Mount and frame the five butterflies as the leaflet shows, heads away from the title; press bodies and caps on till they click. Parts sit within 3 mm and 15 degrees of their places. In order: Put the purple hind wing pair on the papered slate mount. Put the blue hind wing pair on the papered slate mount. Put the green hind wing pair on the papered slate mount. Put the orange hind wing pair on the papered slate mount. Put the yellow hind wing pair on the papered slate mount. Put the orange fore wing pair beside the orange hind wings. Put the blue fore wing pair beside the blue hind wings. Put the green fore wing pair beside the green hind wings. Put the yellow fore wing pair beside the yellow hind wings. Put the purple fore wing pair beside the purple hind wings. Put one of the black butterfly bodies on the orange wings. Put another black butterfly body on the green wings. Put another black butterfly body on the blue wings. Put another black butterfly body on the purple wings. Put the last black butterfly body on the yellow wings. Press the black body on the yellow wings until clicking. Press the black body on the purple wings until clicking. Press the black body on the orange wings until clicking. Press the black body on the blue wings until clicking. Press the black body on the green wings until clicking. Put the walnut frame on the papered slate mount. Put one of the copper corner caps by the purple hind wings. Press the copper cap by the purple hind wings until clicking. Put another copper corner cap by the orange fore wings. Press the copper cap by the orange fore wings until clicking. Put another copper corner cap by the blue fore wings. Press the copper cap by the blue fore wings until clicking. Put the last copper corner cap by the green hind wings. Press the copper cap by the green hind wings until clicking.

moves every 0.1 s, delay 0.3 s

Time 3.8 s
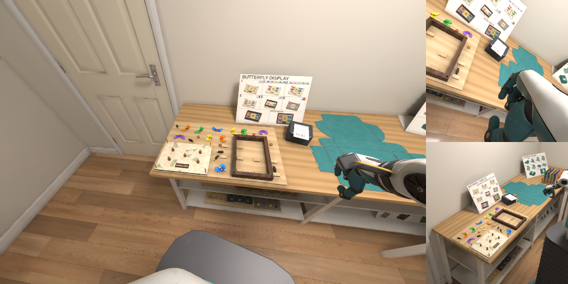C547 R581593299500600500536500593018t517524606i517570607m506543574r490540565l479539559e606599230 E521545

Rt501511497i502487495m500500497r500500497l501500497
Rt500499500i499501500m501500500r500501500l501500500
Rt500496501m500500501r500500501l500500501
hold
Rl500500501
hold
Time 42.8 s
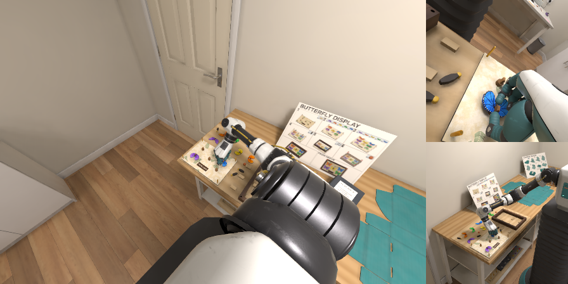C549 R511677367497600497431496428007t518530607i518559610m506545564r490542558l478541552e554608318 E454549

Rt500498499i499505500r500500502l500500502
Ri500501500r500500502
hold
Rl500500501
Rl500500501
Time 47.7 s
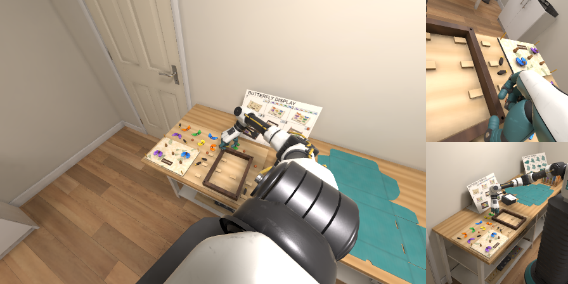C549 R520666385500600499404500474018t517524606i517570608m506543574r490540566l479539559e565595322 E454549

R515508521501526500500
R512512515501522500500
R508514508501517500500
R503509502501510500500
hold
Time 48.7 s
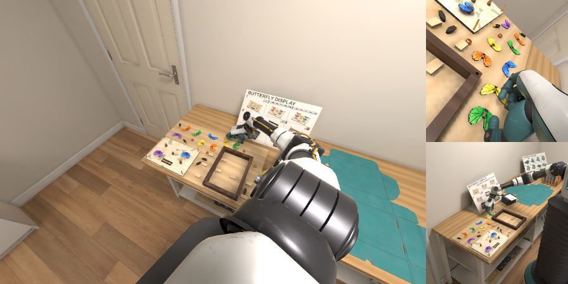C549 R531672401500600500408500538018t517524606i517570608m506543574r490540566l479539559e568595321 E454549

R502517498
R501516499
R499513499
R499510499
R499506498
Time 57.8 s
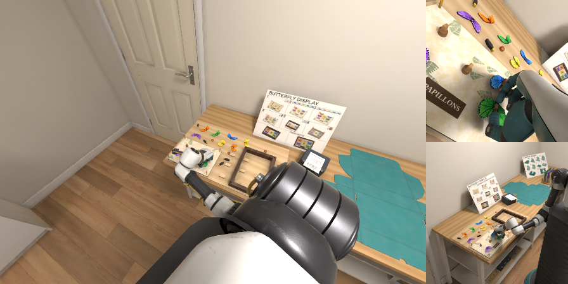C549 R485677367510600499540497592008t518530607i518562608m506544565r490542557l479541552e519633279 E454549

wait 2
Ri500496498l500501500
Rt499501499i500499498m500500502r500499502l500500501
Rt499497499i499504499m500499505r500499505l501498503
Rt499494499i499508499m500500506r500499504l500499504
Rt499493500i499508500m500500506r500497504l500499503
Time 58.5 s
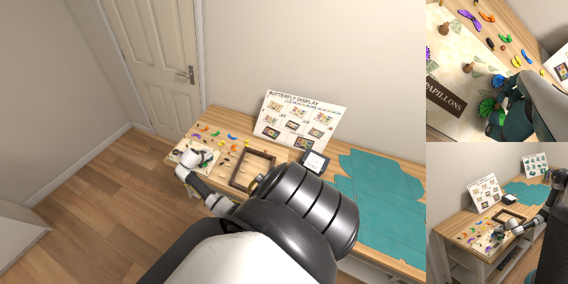C549 R485677366509600499540497592008t518530607i518562608m506544565r490542557l479541552e519633279 E454549

Rt499496500m500500505r500498504
Rl500500502
hold
Rr500501501l500500502
Rr500501501
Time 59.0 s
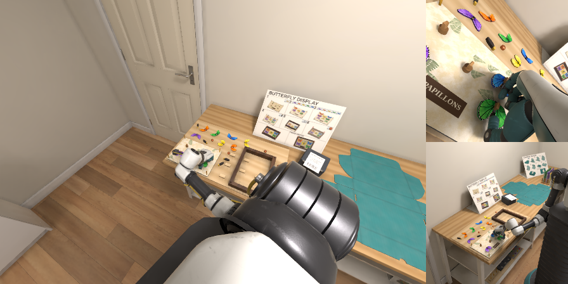C549 R485678366510600499540497592019t517523606i517570607m506544574r490539564l478539557e518633279 E454549

hold
Rl501500501
R499497499t500501500i500499500
R499495499
R499492500
R500489500
R500485499
R500482499
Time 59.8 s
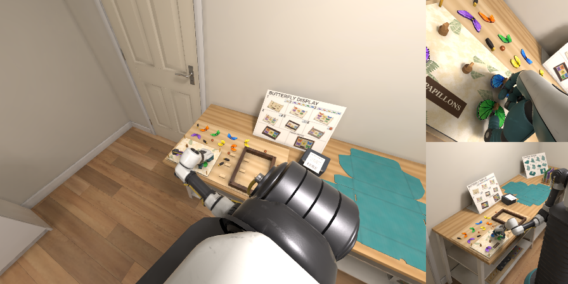C549 R485677366510600499540497592018t517524606i517569607m506544574r490540566l479539559e518633279 E454549

R501482504499497501500
R504484512498490501500
R508487521498483502500
R512488527497477502500
R513489529497474503500
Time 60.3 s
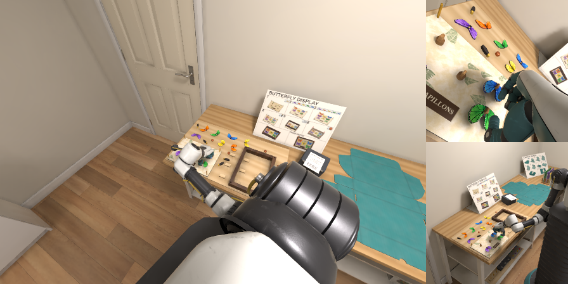C549 R486669368509600498537498593017t517524606i517569607m506544574r490540566l479539559e519632280 E454549

R513490528497473503500
R514491527497472502500
R514491526497472502500
R515491525497472502500
R517492523497473502500
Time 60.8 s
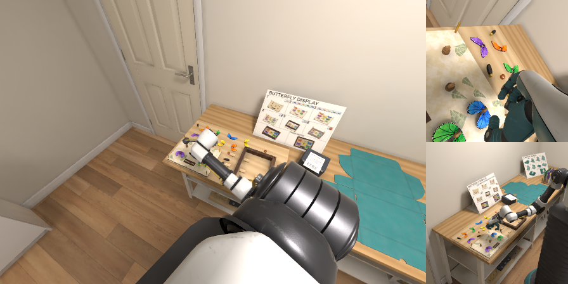C549 R492665382506600496495504600017t517524606i517569607m506544574r490540566l479539559e536628294 E454549

R519493521497473501500
R521493519497473502500
R523493517498473502500
R524494514498474503500
R525497510499476503500
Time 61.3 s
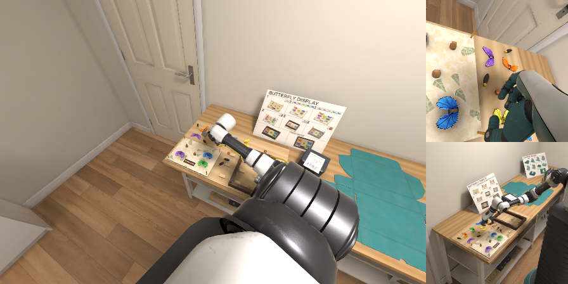C549 R500661394507600493448509585017t517524606i517569607m506544574r490540566l479539559e555614309 E454549

R525498507500478503500
R526502504501478503500
R525505501501479503500
R526511497501481503500
R527517494502482504500
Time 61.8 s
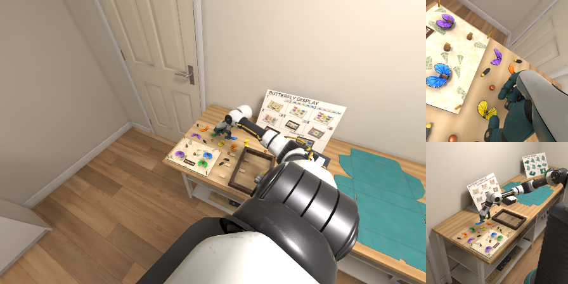C549 R513660400505600494416508554017t517524606i517569607m506544574r490540566l479539559e565599319 E454549

R524521492503484504500
R519520491503487502500
R512515492502492501500
R505507495
hold
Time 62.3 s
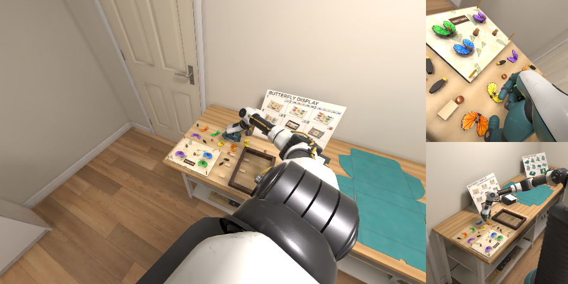C549 R526669399500600499403501525017t517524606i517569607m506544574r490540566l479539559e567594322 E454549

hold
R499505499
R499512499
R499516499
R499516499
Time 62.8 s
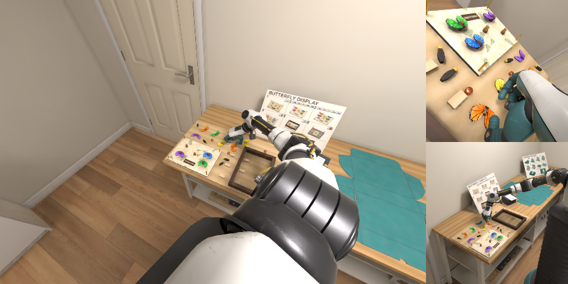C549 R528672397500600500402500521017t517524606i517569607m506544574r490540566l479539559e566596321 E454549

R500514499
R499510498
R499506498
R500503498
hold
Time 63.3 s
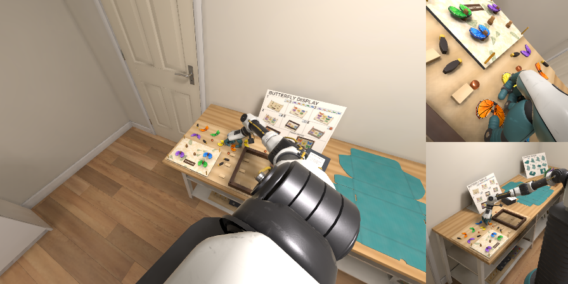C549 R528681398500600500402500521017t517524606i517569607m506544574r490540566l479539559e559600322 E454549

R499499498500499500500
hold
hold
Ri500501501
Rt501504500i501496501
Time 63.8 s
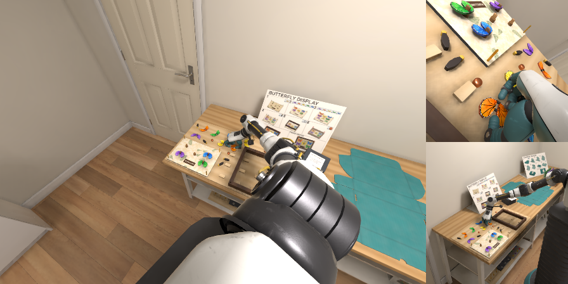C549 R528683398500600500402500520017t517524606i517569607m506544574r490540566l479539559e556601323 E454549

hold
Rt500504500i500495500
Rt500503500i500495500
Ri500495500
Rt500498500i501495500
Rt500499499i500499499m500500499r500500499
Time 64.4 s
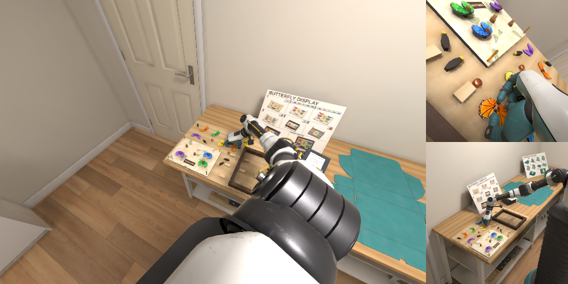C549 R528683398500600500402500520011t517528606i518565608m506544574r490540566l479539559e556601323 E454549

Rt500502498i500497498m500500497r500500497l500500498
hold
Rt501504499i501497499m500500497r500500497l500500497
Rm500500497r500500497
Rt500501500i500497500m500500497r500500497l500500498
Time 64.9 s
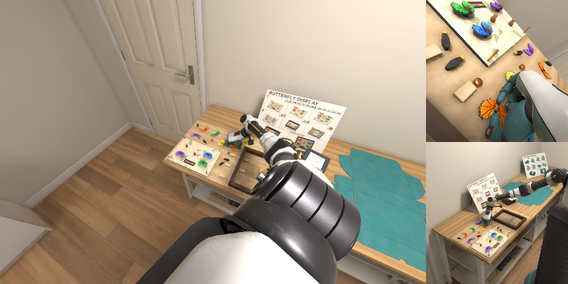C549 R528683397500600500402500520010t517528606i518563607m506544572r490540565l479540558e556601323 E454549

Rt500501499i500497499m500500497r500500497l500501498
R499498498t500502499i500496499m500500497r500501498l500501498
R499495499m500500497r500501498l500501498
R499492499
R500488499t500500499i500498499r499501499
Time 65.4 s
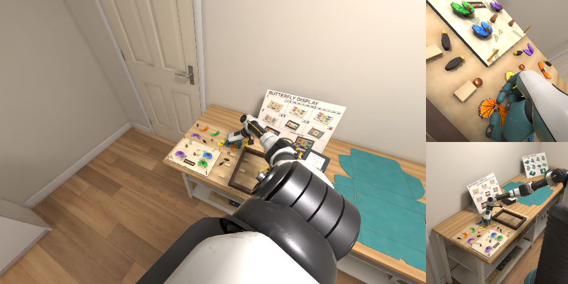C549 R528683398500600500402500520009t517529606i518563608m506544568r490540560l478540555e556601323 E454549

R500484498m500500501r500501500l501500500
R500480499m500500502r500501501l501500501
R499478499500501500500t500502499i500497499
R496477500498505499500
R491479501496509497500
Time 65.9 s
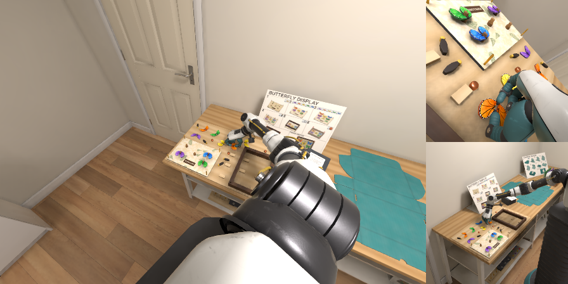C549 R528678397500600500402500520009t518529606i518562607m506544566r490541559l479541553e560600322 E454549

R483479505495514497500
R477479508496518496500
R471481510497521496500
R466484510498522497500
R462487510499524498500t500502499
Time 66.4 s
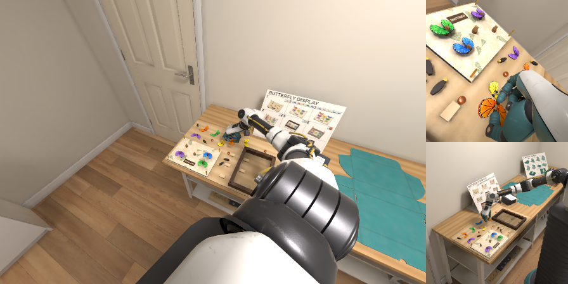C549 R524668399503600494406505534008t518530606i518562608m506544567r490542560l479541554e565596322 E454549

R459489511500526498500i501496499
R457491510501527498500t500503499m500500499
R456492508502528498500i501495498r500500499l500500499
R457492505503528498500m500501498r500500498
R459493503503528498500l500500498
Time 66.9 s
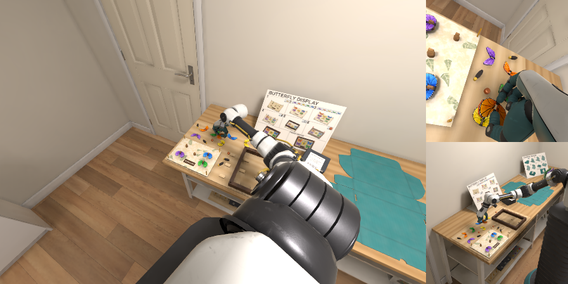C549 R506661405504599489429510569008t518530607i518562608m506544567r490542560l479541554e556604321 E454549

R460494500503528498500
R462496498503528498500
R462499495503527498500
R462501492503528498500
R463506489503528498500
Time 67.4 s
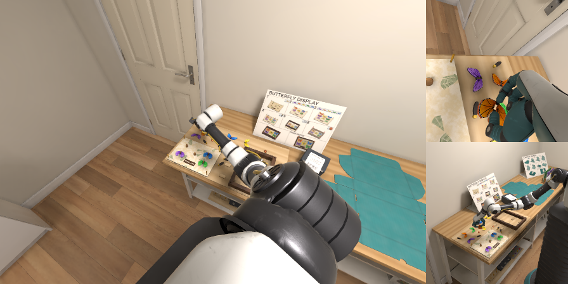C549 R485658408502600492471508595008t518530607i518562608m506545565r490542558l479541552e531615317 E454549

R464511486503527498500
R466519483503526499500
R469526481504525499500
R477528483503520500500
R485524486502514501500
